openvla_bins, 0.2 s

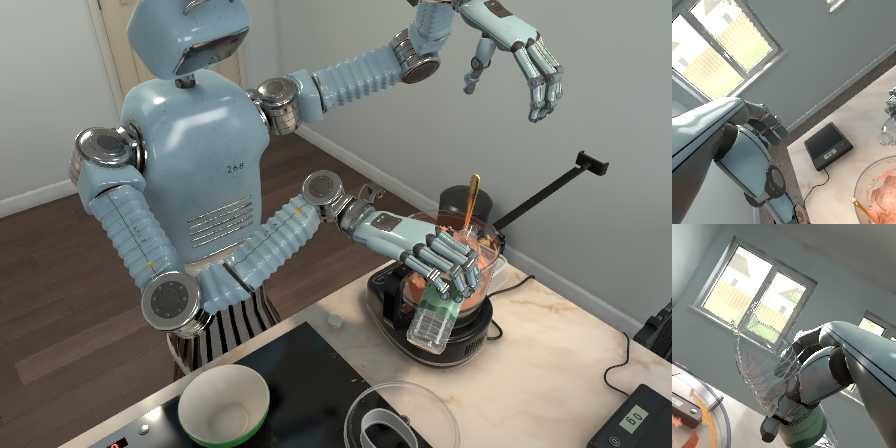R 174 91 779, 47 83 31, 59 -4 -81, 58, tips 16 48 128, 25 122 127, 7 123 128, -11 123 122, -28 118 106. L 269 -204 820, 0 80 60, -63 -47 62, 108, tips 16 -23 126, 25 -155 127, 6 -155 127, -11 -156 122, -28 -156 103. Camera 1712, 0 -80 -60

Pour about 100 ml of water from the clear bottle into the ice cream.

128 128 128 128 128 128 103 128 128 128 128 128 128 128 128 128 128 128 128 128 128 128 128 128 128 128 128 128 255 128 128 128 128 128 128 128 128 128 128 128 128 128 128 128
